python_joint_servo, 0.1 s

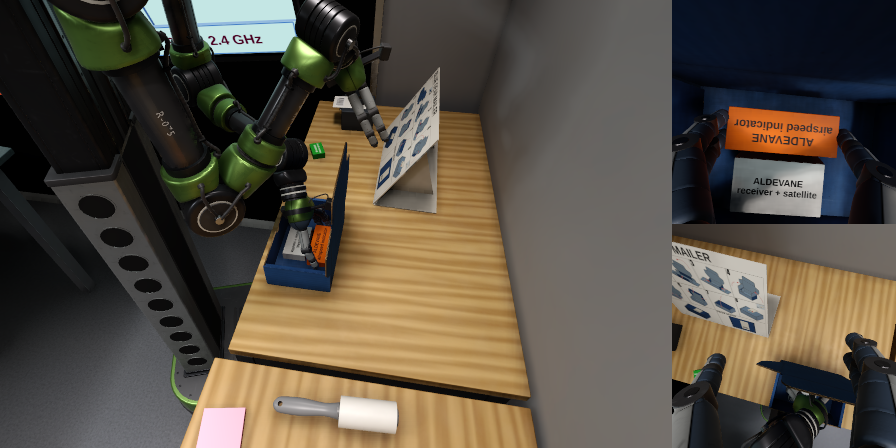R joints -19 0 142 31 -103 118, 439 -60 332, 42 0 -91, 0 -100 0, 126, tips 0 -75 146, 12 74 147, -12 74 147. L joints -54 -11 98 27 -51 108, 317 -120 26, 34 -11 -93, -31 -95 0, 115, tips 0 66 146, 12 -66 147, -12 -66 147. Torso joints 780. Base. Camera 254 -725 750, 12 67 -73, 99 -17 0
right.servo_j([-0.332, 0.000, 2.483, 0.542, -1.805, 2.057])
right.gripper.move(0.126)
right.move_thumb(0.000, -0.075, 0.146)
right.move_index(0.012, 0.074, 0.147)
right.move_middle(-0.012, 0.074, 0.147)
left.servo_j([-0.942, -0.186, 1.717, 0.479, -0.894, 1.877])
left.gripper.move(0.115)
left.move_thumb(0.000, 0.066, 0.146)
left.move_index(0.012, -0.066, 0.147)
left.move_middle(-0.012, -0.066, 0.147)
torso.move(0.780)
base.move(0.000, 0.000, 0.000)

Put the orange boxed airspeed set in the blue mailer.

left.servo_j([-0.942, -0.187, 1.712, 0.483, -0.889, 1.873])
left.gripper.move(0.100)
left.move_thumb(0.000, 0.056, 0.147)
left.move_index(0.012, -0.059, 0.149)
left.move_middle(-0.012, -0.058, 0.148)
